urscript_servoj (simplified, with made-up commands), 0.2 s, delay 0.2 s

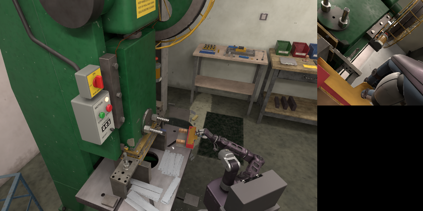R joints 55 62 -45 119 -15 0 95, 519 -102 814, 64 70 -31, 19 25 95, 0, tips 13 35 103, 20 42 105, 5 42 105, -9 36 47, -18 35 43. Torso joints 267. Base. Camera -434 581 1866, 76 -30 -57, -37 -93 0
servoj([0.9562, 1.0760, -0.7911, 2.0687, -0.2588, -0.0047, 1.6505])
rq_move(255)
set_thumb([0.013, 0.035, 0.103])
set_index([0.020, 0.042, 0.105])
set_middle([0.005, 0.042, 0.105])
set_ring([-0.009, 0.036, 0.047])
set_little([-0.018, 0.035, 0.043])
set_torso([0.267])
set_base([0.000, 0.000, 0.0000])

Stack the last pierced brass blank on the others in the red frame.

servoj([0.8605, 1.0517, -0.7281, 2.0666, -0.2801, 0.0160, 1.6186])
set_thumb([0.018, 0.067, 0.083])
set_index([0.014, 0.023, 0.095])
set_middle([0.003, 0.025, 0.093])
set_little([-0.018, 0.034, 0.043])
set_base([0.000, 0.000, 0.0002])
